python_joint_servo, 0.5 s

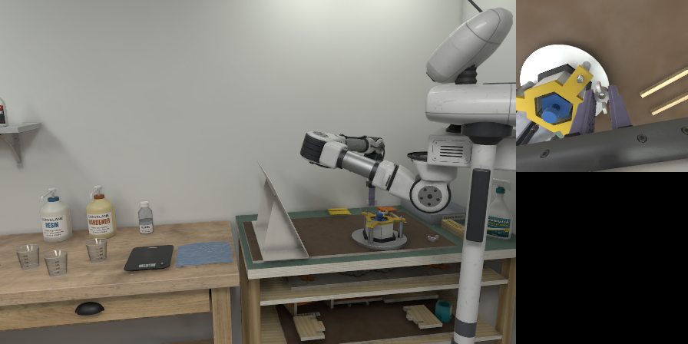R joints -8 108 89 119 -106 -82 -127, 493 -336 961, 0 0 -100, 29 -96 0, 18. Torso joints 630. Base. Camera 89 1214 1416, 50 -84 -21, -86 -51 -3
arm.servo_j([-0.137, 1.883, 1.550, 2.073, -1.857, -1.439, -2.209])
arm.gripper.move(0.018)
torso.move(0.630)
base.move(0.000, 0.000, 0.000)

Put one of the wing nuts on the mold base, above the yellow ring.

arm.servo_j([-0.236, 1.850, 1.533, 2.139, -1.835, -1.458, -2.348])
arm.gripper.move(0.013)
